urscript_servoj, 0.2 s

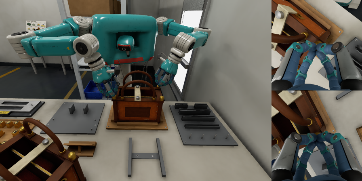R joints 61 62 -54 108 87 -74 154, 470 -206 1003, 14 34 -93, -12 -93 -35, 2, tips 0 -9 121, 8 0 121, 0 6 119, -9 0 122. L joints 79 34 -68 85 -80 77 -151, 464 36 1002, -13 -34 -93, -83 56 -8, 4, tips 0 8 121, 9 0 121, 0 -10 122, -7 0 119. Torso joints 492. Base. Camera 928 -299 1306, -78 34 -53, 39 92 3
servoj([1.0597, 1.0740, -0.9353, 1.8887, 1.5262, -1.2944, 2.6956]) # right
rq_move(251) # right
set_thumb([0.000, -0.009, 0.121]) # right
set_index([0.008, 0.000, 0.121]) # right
set_middle([0.000, 0.006, 0.119]) # right
set_ring([-0.009, 0.000, 0.122]) # right
servoj([1.3779, 0.6018, -1.1832, 1.4840, -1.3986, 1.3478, -2.6434]) # left
rq_move(247) # left
set_thumb([0.000, 0.008, 0.121]) # left
set_index([0.009, 0.000, 0.121]) # left
set_middle([0.000, -0.010, 0.122]) # left
set_ring([-0.007, 0.000, 0.119]) # left
set_torso([0.492])
set_base([0.000, 0.000, 0.0000])

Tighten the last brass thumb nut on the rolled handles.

servoj([1.0607, 1.0856, -0.9266, 1.8995, 1.5394, -1.3006, 2.5571]) # right
rq_move(225) # right
set_thumb([0.000, -0.016, 0.123]) # right
set_index([0.015, 0.000, 0.123]) # right
set_middle([0.000, 0.015, 0.123]) # right
set_ring([-0.015, 0.000, 0.123]) # right
servoj([1.3883, 0.6099, -1.1859, 1.4895, -1.3867, 1.3530, -2.4999]) # left
rq_move(230) # left
set_thumb([0.000, 0.015, 0.123]) # left
set_index([0.015, 0.000, 0.123]) # left
set_middle([0.000, -0.015, 0.123]) # left
set_ring([-0.015, 0.000, 0.123]) # left
set_base([0.000, 0.000, -0.0004])
